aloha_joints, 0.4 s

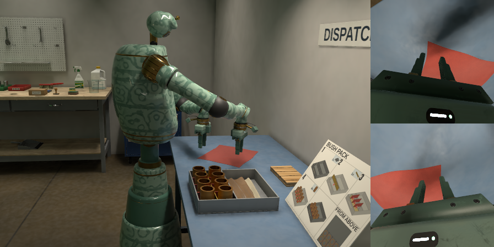R joints 61 19 -84 76 91 -94 -60, 465 -93 79, -1 0 -100, -56 -83 1, 36. L joints 33 16 -71 107 80 -126 86, 288 25 78, -1 -1 -100, 56 83 -1, 36. Torso joints 481. Base. Camera 9 -1692 634, 10 96 -24, 99 -10 1
[0.578, 0.272, -1.232, 1.867, 1.404, -2.206, 1.498, 0.32, 1.068, 0.330, -1.474, 1.318, 1.590, -1.643, -1.042, 0.33, 0.481, 0.000, 0.000, 0.000]

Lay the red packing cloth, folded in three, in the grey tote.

[0.535, 0.283, -1.232, 1.762, 1.252, -2.033, 1.274, 0.33, 1.001, 0.291, -1.480, 1.226, 1.496, -1.543, -1.065, 0.33, 0.481, 0.000, 0.000, 0.000]
